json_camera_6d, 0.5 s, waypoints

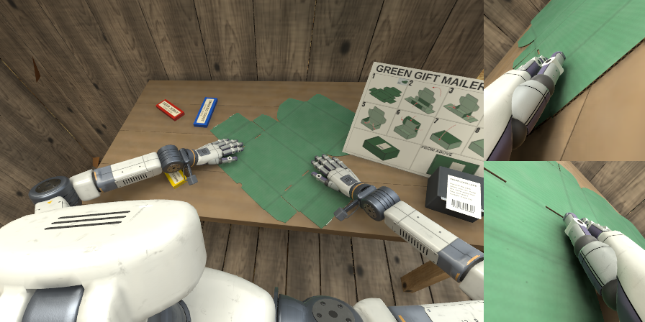R 296 90 872, -4 33 94, -42 -86 28, 30, tips 55 104 74, 27 144 97, 4 154 102, -18 148 95, -40 123 85. L -73 18 969, 35 41 84, -78 63 1, 29, tips 55 -104 74, 26 -143 97, 4 -153 102, -17 -145 97, -40 -123 85. Base. Camera 1533, -10 -60 -80
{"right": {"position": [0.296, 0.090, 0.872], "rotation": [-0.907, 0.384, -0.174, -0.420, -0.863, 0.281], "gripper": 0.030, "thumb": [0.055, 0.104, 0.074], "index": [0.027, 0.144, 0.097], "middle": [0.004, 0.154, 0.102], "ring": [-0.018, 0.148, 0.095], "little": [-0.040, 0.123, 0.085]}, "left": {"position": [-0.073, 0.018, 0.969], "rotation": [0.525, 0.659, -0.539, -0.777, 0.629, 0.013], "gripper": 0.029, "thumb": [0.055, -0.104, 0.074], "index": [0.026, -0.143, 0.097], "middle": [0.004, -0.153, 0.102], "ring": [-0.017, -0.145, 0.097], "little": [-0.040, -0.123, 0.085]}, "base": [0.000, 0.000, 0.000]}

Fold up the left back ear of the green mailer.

{"right": {"position": [0.316, 0.111, 0.875], "rotation": [-0.847, 0.471, -0.245, -0.529, -0.788, 0.315], "gripper": 0.014, "thumb": [0.055, 0.104, 0.074], "index": [0.027, 0.141, 0.099], "middle": [0.012, 0.126, 0.123], "ring": [-0.018, 0.148, 0.094], "little": [-0.040, 0.122, 0.086]}, "left": {"position": [-0.067, 0.075, 0.944], "rotation": [0.634, 0.579, -0.514, -0.722, 0.681, -0.123], "gripper": 0.016, "thumb": [0.055, -0.104, 0.074], "index": [0.027, -0.141, 0.099], "middle": [-0.006, -0.136, 0.117], "ring": [-0.018, -0.145, 0.098], "little": [-0.040, -0.123, 0.086]}, "base": [0.000, 0.000, 0.000]}
